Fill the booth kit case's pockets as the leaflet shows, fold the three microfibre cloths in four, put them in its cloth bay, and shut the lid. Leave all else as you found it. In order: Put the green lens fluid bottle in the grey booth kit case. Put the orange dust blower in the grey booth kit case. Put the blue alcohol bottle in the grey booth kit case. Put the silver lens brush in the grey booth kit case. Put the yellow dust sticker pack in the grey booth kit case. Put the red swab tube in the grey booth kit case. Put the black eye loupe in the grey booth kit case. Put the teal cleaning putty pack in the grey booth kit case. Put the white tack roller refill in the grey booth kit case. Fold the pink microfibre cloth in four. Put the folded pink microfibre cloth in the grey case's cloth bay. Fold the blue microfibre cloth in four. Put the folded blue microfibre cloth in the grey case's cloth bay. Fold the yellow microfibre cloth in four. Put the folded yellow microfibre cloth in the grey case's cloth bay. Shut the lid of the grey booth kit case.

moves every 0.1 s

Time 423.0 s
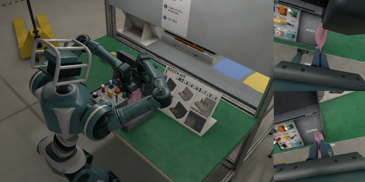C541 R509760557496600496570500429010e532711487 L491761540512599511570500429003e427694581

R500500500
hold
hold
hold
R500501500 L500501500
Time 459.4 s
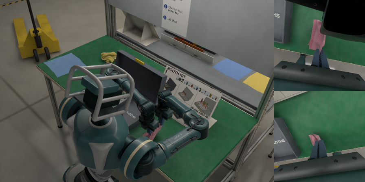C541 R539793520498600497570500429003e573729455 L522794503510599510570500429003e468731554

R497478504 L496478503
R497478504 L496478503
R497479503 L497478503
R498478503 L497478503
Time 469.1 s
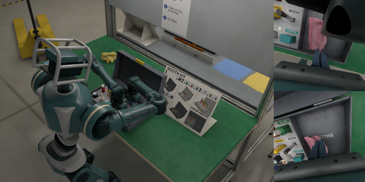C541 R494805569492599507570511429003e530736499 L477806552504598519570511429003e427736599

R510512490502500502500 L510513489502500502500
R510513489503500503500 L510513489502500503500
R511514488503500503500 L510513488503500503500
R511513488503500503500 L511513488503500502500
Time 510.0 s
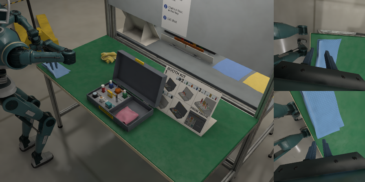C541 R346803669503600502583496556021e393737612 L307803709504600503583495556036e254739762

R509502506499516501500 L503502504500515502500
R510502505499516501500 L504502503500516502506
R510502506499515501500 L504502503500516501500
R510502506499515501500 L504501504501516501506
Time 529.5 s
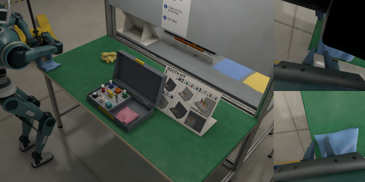C541 R317819726496600497577501436031e358753664 L301820706502600505577501436031e255744761

R492501506502500503500 L493501506502500503500
R493501505502500503500 L493501506502500502500
R496501503 L495500504
L498500502501500501500
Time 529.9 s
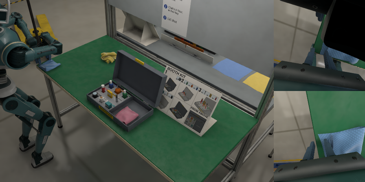C541 R315819728493600499577505436031e357754664 L299820708500600507577505437031e254744761

hold
hold
R500498500 L500499500
R500497500 L501497499499500499500
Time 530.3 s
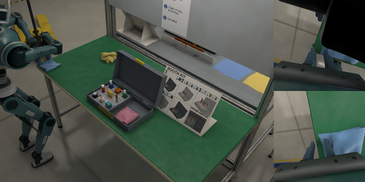C541 R315819728493600499577505437031e357754664 L299820708499600507577505437031e254743761

R501494500500500499500 L501494499
R502491499499500499500 L501491499499500499500
R504489498499500499500 L504489498499500499500
R506490496499500499500 L507489495499500499500
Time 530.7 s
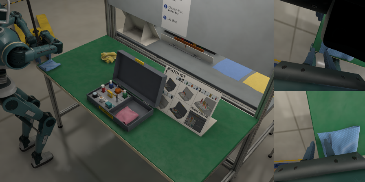C541 R316815727495600499577503436031e358752665 L300816708501600506577503437031e254742762

R510492492 L512491491
R514495488 L515493487
R517498487 L517495485
R516500488 L516497486
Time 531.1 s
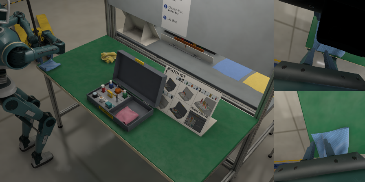C541 R322813722495600498577503436031e363750661 L306813702501600506577503436031e261741760

R511500491 L513499490
R507500494501500500500 L508499494501500500500
R503500497 L504500497
R501500499500500500500
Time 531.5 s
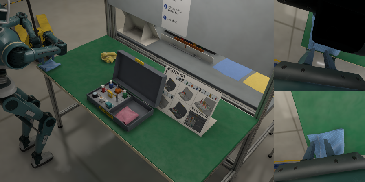C541 R325813720495600499577503436031e367750658 L309813700501600507577503436031e267742758

L500500500
R500500500
R499501499 L500500499
R493508498 L501499495
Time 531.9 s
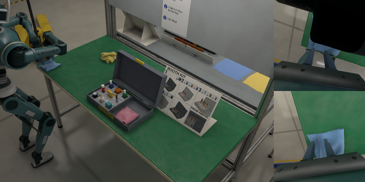C541 R324814720495600499577503436031e367750658 L309813700501600506577503436031e267742758

R487514497 L502498490500500500503
R489514498 L503498487
R495509500 L503498486500500500504
R498507501 L504498486
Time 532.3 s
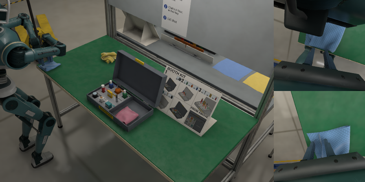C541 R321819720495600499577503436031e365753659 L310812694501600506577503437031e272743755

R498506501 L503498488
R496504503 L502498492
R494502505 L501499497
R493500506 L501500499
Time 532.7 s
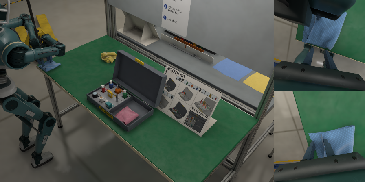C541 R319820721495600499577503437031e363754660 L311811691501600506577503437035e275743753

R493500506 L501500499
R493500507 L501499499
R492501506
R492500506 L501499500
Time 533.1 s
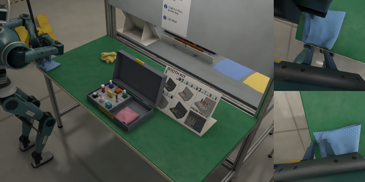C541 R316821724495600499577503437031e360754662 L312811691501600506577503437035e276743753

R493501506 L501499499500500500503
R495501505
R498503502
R499503501 L501500499
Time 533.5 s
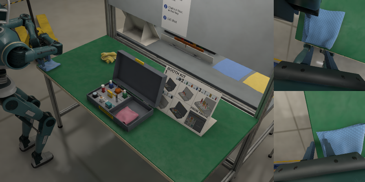C541 R314821725495600499577503437031e357754664 L312811691501600506577503437038e276743753

R499503501
R499502501 L501499499
hold
R500495500 L501499499
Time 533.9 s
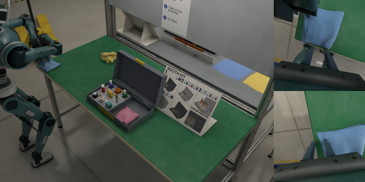C541 R314822725495600499577503437031e357755664 L312811690501600506577503437038e277743753

R500490500
R501487500 L501499499
R502487499500500500505
R506487495
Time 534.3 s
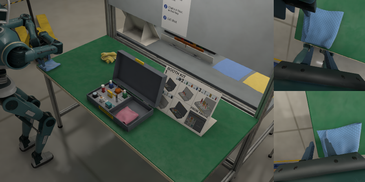C541 R314817725495600499577503437036e358753664 L313810690501600506577503437038e277743753

R510486491500500500504 L501500499
R513485489 L501499498
R513486489
R508491493
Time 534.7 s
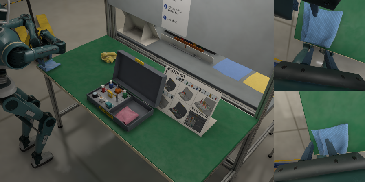C541 R319811721495600499577503437040e364750660 L313810690501600506577503437038e277743752

hold
hold
hold
R513500492499501500503 L506501500500501500504
R526501483499501501504 L512501499501501500506
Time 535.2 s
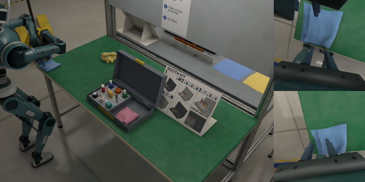C541 R321810720495600499577503436043e366749659 L313810690501600506577503436041e278743752

R533501479500501501500 L516502498501501499500
R532501479500501500500 L516502498501502499500
R531500480500501500500 L515502499501502499500
R529501481 L514502499501501499500
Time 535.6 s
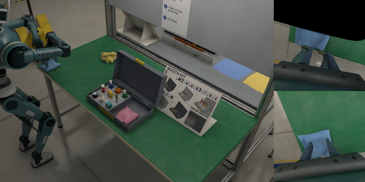C541 R334811711494600499576503435044e376749648 L320811689502600508576503435044e282743749

R519507488500501501500 L510507498
R507513495500501501503 L504513499502500500503
R501517499500500501500 L500517499502500501500
R501516499501500501500 L500516499
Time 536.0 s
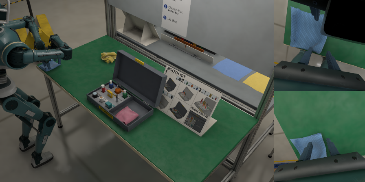C541 R339815708493600499575505434047e379751643 L323816689502599510575505434047e284745747

R501513499 L500513500500500501500
R500510500 L501510500
R499508501 L500508500
R500508500 L500507500
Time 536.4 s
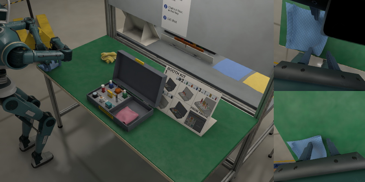C541 R339820708492600500575506434047e379753642 L323820688501599510575506434047e285748746

R500505500 L500505500
R500503500 L500503500
R500502500 L500502500
R500503500 L500502500
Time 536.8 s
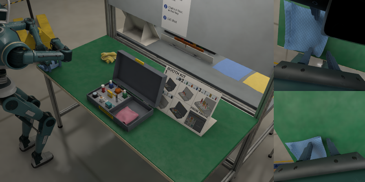C541 R339821708492600500575506434047e378754642 L323822688501599510575506434047e285749746

R500503500 L500502500
R500502500 L500502500
R500501500
hold
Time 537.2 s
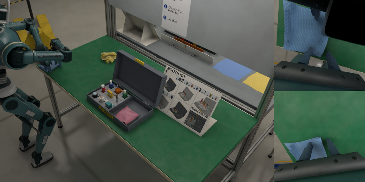C541 R339822708492600500575506434047e378755642 L323823688501599510575506434047e285749746

hold
R499500501 L498500501
R497500502 L497501502
R496501503 L497501503
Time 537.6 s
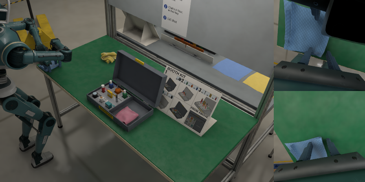C541 R339822708492600500575506434047e378755643 L322823689502600510575505434047e284749746

R496501503500500500495 L497501503501500500495
R497501503 L496501504
R497501503500500500495 L497501503500500501495
R498501502500500500495 L497501503
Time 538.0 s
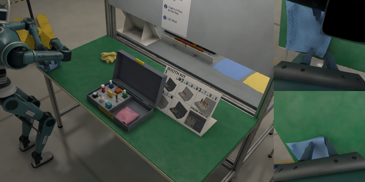C541 R338823709493600500575505434037e377755644 L321823690501599510575505434039e283749747

R498500502500500500495 L497501503500500500495
R498500502500500500495 L497501503
R497500502500500501495 L498501502501500500495
R498501502500500500495 L498500502
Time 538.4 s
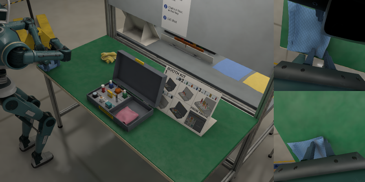C541 R337823710492600500575506434030e376755645 L320823691502599510575505434030e282749748

R498500502501500500495 L498500503500500501495
R498500502501500500495 L498501503
R498501502500500500495 L498501502500500500495
R497501502500500500495 L498501502
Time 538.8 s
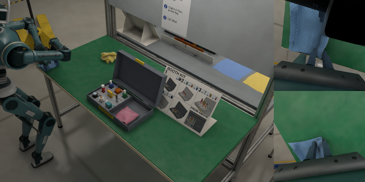C541 R336823711493600500575506434018e376755646 L319823691501599510575506434020e281748749

R497500502500500500495 L498500502500500500495
R498500502500500500495 L498501502
R498501502500500500495 L498501502500500500495
R498501502500500500496 L498501502
